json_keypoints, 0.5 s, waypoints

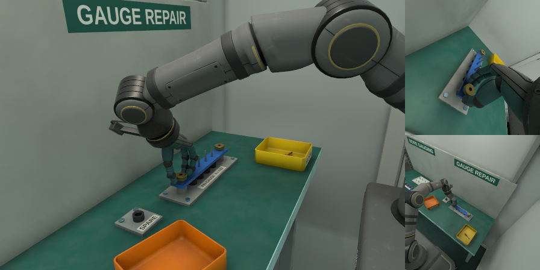R 526 109 851, 0 0 -100, -10 -99 0, 30, tips 10 18 104, 20 60 105, 5 60 105. Base. Camera 199 552 1142, 48 -80 -35, -86 -51 -3
{"arm": {"points": [526.2, 109.0, 970.7, 528.6, 133.7, 850.7, 523.5, 84.4, 850.7], "thumb": [9.8, 18.0, 103.9], "index": [20.4, 60.0, 105.3], "middle": [5.4, 60.4, 104.7]}, "base": [0.0, 0.0, 0.000]}

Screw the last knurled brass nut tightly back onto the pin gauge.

{"arm": {"points": [524.1, 109.9, 971.4, 513.0, 132.1, 851.4, 535.0, 87.5, 851.5], "thumb": [11.3, 18.0, 103.9], "index": [20.4, 59.6, 105.3], "middle": [5.4, 60.2, 105.1]}, "base": [-0.1, 0.1, 0.000]}
